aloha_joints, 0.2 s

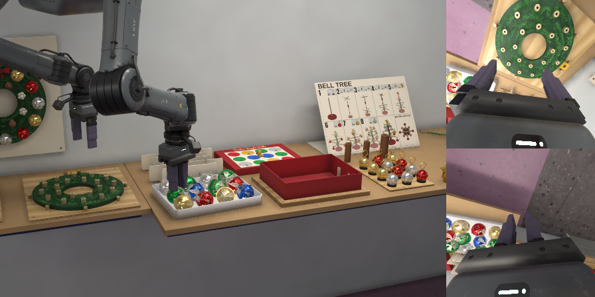R joints -28 26 -20 111 -38 -71 -33, 188 -203 167, 0 0 -100, -99 -17 0, 24. L joints -52 3 -9 123 16 -70 -7, 119 220 201, 0 0 -100, 0 100 0, 94. Torso joints 728. Base. Camera -712 -1559 818, 58 75 -32, 79 -61 0
[-0.906, 0.055, -0.165, 2.144, 0.286, -1.227, -0.124, 1.00, -0.494, 0.453, -0.343, 1.934, -0.669, -1.238, -0.574, 0.25, 0.728, 0.000, 0.000, 0.000]

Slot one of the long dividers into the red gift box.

[-0.905, 0.057, -0.165, 2.144, 0.287, -1.228, -0.124, 1.00, -0.493, 0.450, -0.342, 1.933, -0.671, -1.238, -0.574, 0.25, 0.728, 0.028, -0.009, 0.113]
